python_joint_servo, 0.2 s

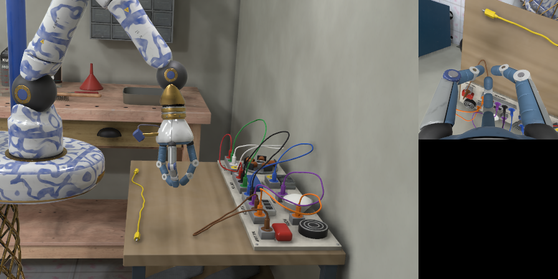R joints 8 19 -1 121 -20 32 -84, 468 -116 126, 13 -21 -97, 0 98 -22, 15, tips 0 -17 146, 13 7 145, -13 8 145. Torso joints 530. Base. Camera 665 -1264 562, -10 96 -27, 99 13 6
arm.servo_j([0.146, 0.340, -0.023, 2.112, -0.355, 0.550, -1.461])
arm.gripper.move(0.015)
arm.move_thumb(0.000, -0.017, 0.146)
arm.move_index(0.013, 0.007, 0.145)
arm.move_middle(-0.013, 0.008, 0.145)
torso.move(0.530)
base.move(0.000, 0.000, 0.000)

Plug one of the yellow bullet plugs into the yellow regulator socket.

arm.servo_j([0.206, 0.370, -0.041, 2.200, -0.415, 0.467, -1.553])
arm.gripper.move(0.022)
arm.move_thumb(0.000, -0.019, 0.147)
arm.move_index(0.016, 0.009, 0.146)
arm.move_middle(-0.016, 0.010, 0.146)
